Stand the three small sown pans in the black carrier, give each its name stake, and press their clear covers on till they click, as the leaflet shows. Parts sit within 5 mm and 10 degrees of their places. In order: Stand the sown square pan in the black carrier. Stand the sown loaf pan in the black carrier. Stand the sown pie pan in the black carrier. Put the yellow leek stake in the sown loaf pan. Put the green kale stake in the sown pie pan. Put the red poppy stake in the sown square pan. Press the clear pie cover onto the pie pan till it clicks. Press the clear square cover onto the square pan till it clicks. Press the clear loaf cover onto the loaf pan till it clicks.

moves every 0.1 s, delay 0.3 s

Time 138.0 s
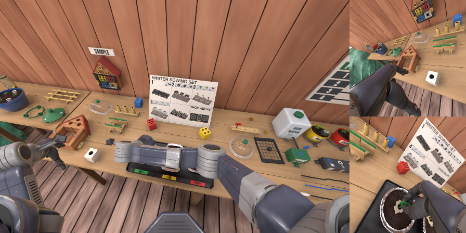C549 R466661332500600502533498594000t516538624i524553626m507554625r490543556l478542551e535606293 L385633310500600501557500418096t515511623i524399626m506394625r490460567l479461562e423627229 E500549

Rt500496500i500504500m500504500 Lt500487500i500510500m500512500
Rt500492500i499511500m500509500r500498503l501498502 Lt500487500i500511500m500512500
Rt500494501r500499503l500499502 Lt500488500i500511500m500512500
Rr500498507l501498505 Lt500490500i500511500m500512500
Rl500499504 Lt500491500i500512500m500512500
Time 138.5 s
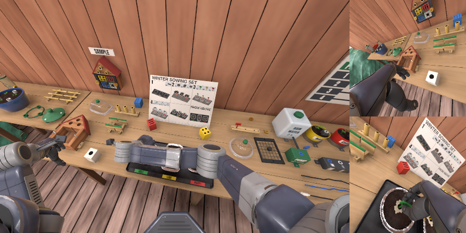C549 R466661332500600502533498594008t516534624i525556626m507558625r490543556l478542551e535606293 L385633310500600500557500418063t515492624i523414626m506414625r490460566l478461560e423627229 E500549

Rt499500500r500500504 Lt500491500i500511500m500505500
Rr500500502l500500502 Lt500496500i500506500m500505500
Rr500500502 Lt500497500i500504500m500503500
Rl501500502 Lt500500499m500501500
Rr500500502 Lt500495499i500504499m500503499r500500499l501499499
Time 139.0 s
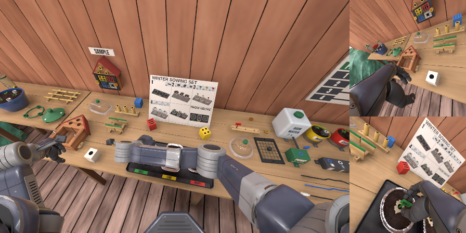C549 R466661332500600502533498594022t515528625i524566626m507565625r490541563l478539556e535606293 L385633310500600501557500418030t515476624i523431626m506431625r490460566l478461560e423627229 E500549

Lt500499500i500501500m500501500r500501500l501500500
Rl500500501 Lt500495499i500503499m500504499r500500499l501500499
Lt501491498i499504499m500505499r500500497l500500497
Lt500500501i500498500m500499500r500500501l500499500
Lr500500501l500500501
R501496499
R501482499 Lt500502500
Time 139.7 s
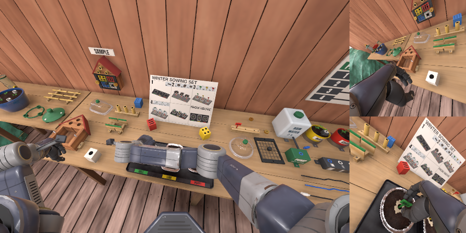C549 R466661332500600502533498594022t515529624i524566626m507565625r490541566l479539559e535606293 L385633310500600501557500418016t515469623i523438625m506437625r490460565l479461559e423627229 E500549

R502466499
R507455499
R514451500e510488513 L502499501
R527457502500501500500e520491513 L506501512500501500500e499501510
R539467503500502500500e529498510 L511504525500503500500e500503520
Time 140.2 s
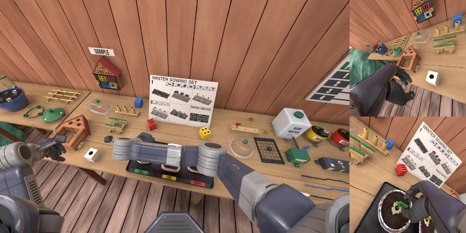C549 R466653332500600502533498594022t515529624i524566626m507565625r490541566l478539559e535605295 L385633310500600500557500418022t515471624i523435625m506434625r490460566l479461559e423627229 E500549

R548480504499502500500e537505504 L515507535500504500500e496501523
R553491504499502500500e542509499 L516508540500505501500
R554497503500502499500e544511494 L516508541500505501500
R553499503500502499500e543510490 L516508541501504500500
R553499503499502500500e543509487 L516507541501504500500
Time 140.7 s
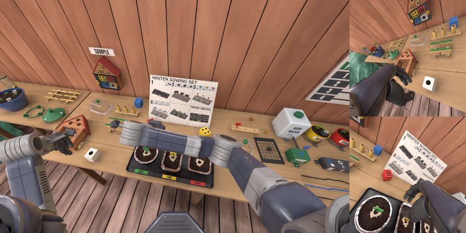C549 R482633334499600502535498594022t515529624i524566626m507565625r490541566l478539559e548602300 L388635320501600500553500415022t515471624i523435625m506434625r490460566l479461559e422627237 E500549

R554500504499502500500e542509484 L517507541501505500500
R554500504500503499500e541508481 L517508542501505500500
R554499504e539506478 L516508541501505500500
R554499504500502499500e538504475 L515506537501504500500
R554499504500502500500e535503473 L513505530501503500500
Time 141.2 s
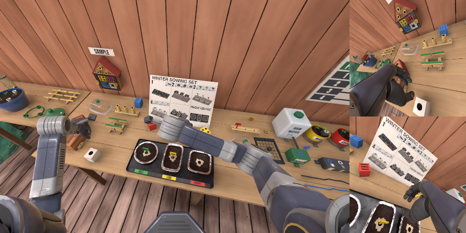C549 R511632336499600501539499592022t515529624i524566626m507565625r490541566l478539559e573608293 L397639343500600500545500411022t515471624i523435625m506434625r490460566l479461559e412621249 E500549

R554500503499503500500e533503471 L507502517501502501500
R554500503e529501471 L502500504
R553499504500502500500e527500470
R553499504500502500500e524499470
R554499504500503499500e521497471
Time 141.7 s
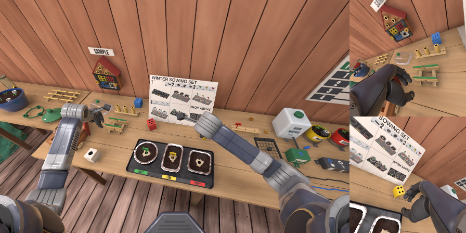C549 R541632339500600501543499590022t515529624i524566626m507565625r490541566l478539559e593611278 L403643361500600500539500408022t515471624i523435625m506434625r490460566l479461559e409616262 E500549

R554499504500503499500e518496473
R553500504500502500500e516496475
R553499503500502500500e514496477
R553499500500502500500e512496477
R553499496500503500500e510496476
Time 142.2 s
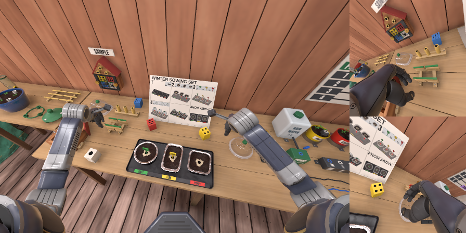C549 R570632342500600501547499588022t515529624i524566626m507565625r490541566l478539559e606610262 L403643362500600500539501408022t515471624i523435625m506434625r490460566l479461559e409616262 E500549

R552499489500503500500e508497473
R549499481500503500500e505499470
R545499472500503499500e502501465
R539499465500503499500e497503461
R532499459500503500500e492505458
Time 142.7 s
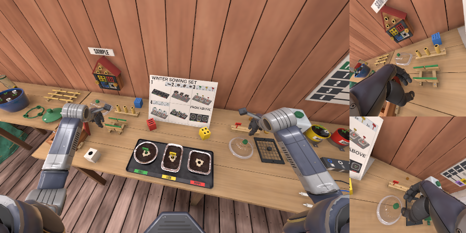C549 R600632340500600500550500586022t515529624i524566626m507565625r490541566l478539559e612608248 L403643361500600500539501408022t515471624i523435625m506434625r490460566l479461559e409616262 E500549

R525500456500502500500e488506458
R517500461500502500500e485508466
R511499469e471521484
R507499475e453537505
R504500484e463529511
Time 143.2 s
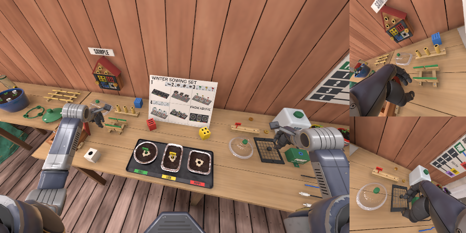C549 R619632324500600500555500584022t515529624i524566626m507565625r490541566l478539559e609610226 L403643362500600500539501408022t515471624i523435625m506434625r490460566l479461559e409616262 E500549

R501501494499501500500
hold
hold
hold
hold
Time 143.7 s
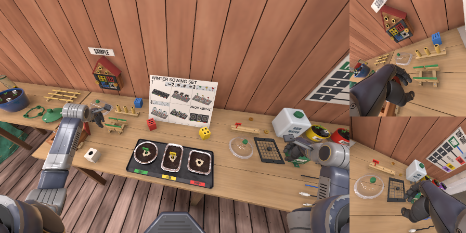C549 R624632310500600500556500583022t515529624i524566626m507565625r490541566l478539559e593622224 L403643362500600500539500408022t515471624i523435625m506434625r490460566l479461559e409616262 E500549

R499500499
R498500499
hold
hold
hold
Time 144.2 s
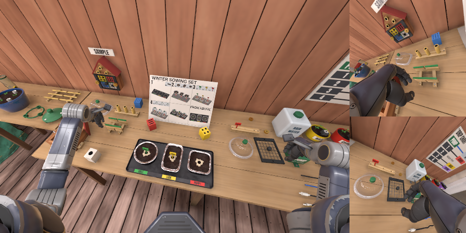C549 R624632310500600500556500583022t515529624i524566626m507565625r490541566l478539559e593622224 L403643362500600500539501408022t515471624i523435625m506434625r490460566l479461559e409616262 E500549

B500497497
B499487489
B498473477
B497461466
B496451458
B496444453
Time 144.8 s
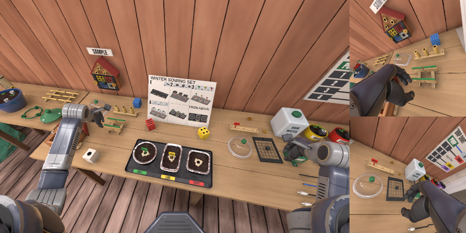C549 R624631310501600500557500582022t515529624i524566626m507565625r490541566l478539559e595622224 L404644362500600500539500408022t515471624i523435625m506434625r490460566l479461559e411616262 E500549

L501499499500500500500 B495442450
B495444451
B495449455
B496458463
B497469472
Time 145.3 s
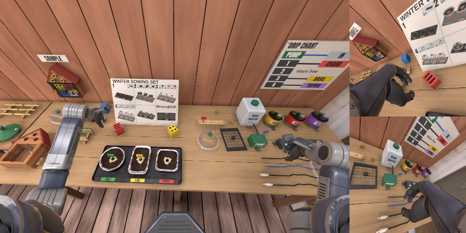C549 R623632310500600500557500582022t515529624i524566626m507565625r490541566l478539559e592622224 L403643361500600500539500408022t515471624i523435625m506434625r490460566l479461559e408616262 E500549

L496501499 B499482483
B501492492
B503490491
B506478482
B508464470
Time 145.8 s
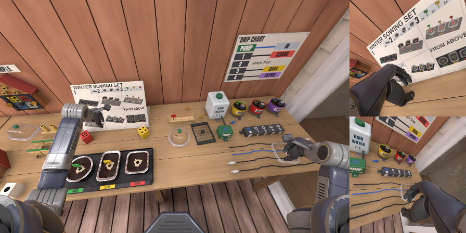C549 R622632311500600500556500583022t515529624i524566626m507565625r490541566l478539559e591622225 L402643362499600500539501408022t515471624i523435625m506434625r490460566l479461559e406616263 E500549

B510453461
B512445455
B513442452
B512444453
B511450457
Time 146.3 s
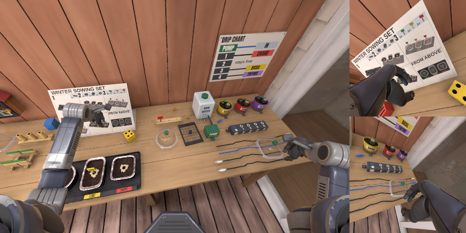C549 R625632311501600500557500582022t515529624i524566626m507565625r490541566l478539559e596622224 L405643362500600500539500408022t515471624i523435625m506434625r490460566l479461559e411616263 E500549

B509458464
B507468472
B505480483
hold
hold
